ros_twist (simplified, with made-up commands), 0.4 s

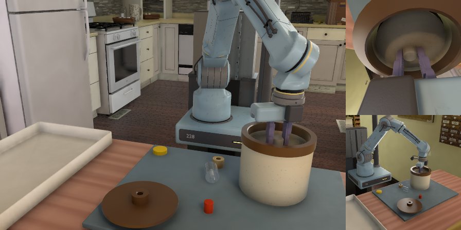R 524 265 941, -1 0 -100, 47 -88 0, 26. Camera 1270 251 1249, -89 -30 -34, -32 95 0

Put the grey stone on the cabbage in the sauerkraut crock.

twist: {linear: {x: 0.000, y: 0.000, z: -0.002}, angular: {x: 0.00, y: 0.00, z: 0.00}}
gripper: {position: 0.040}
